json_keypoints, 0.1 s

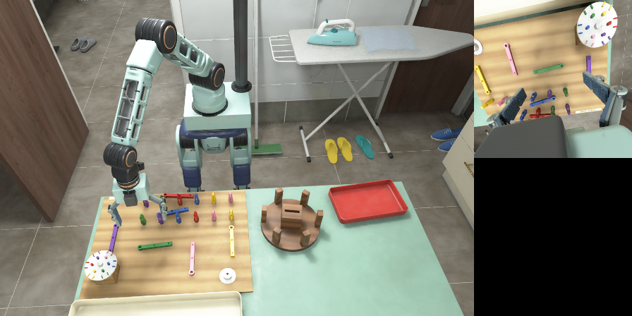R 533 -220 160, 9 0 -100, 10 -99 1, 131. Base. Camera 1163 82 1131, -67 1 -74, 4 100 -2
{"arm": {"points": [522.0, -220.6, 279.4, 525.3, -145.2, 159.3, 541.1, -295.5, 160.5]}, "base": [0.0, 0.0, 0.000]}

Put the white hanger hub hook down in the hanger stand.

{"arm": {"points": [556.7, -269.9, 271.5, 569.7, -191.4, 151.8, 580.7, -349.0, 154.0]}, "base": [0.0, 0.1, 0.000]}
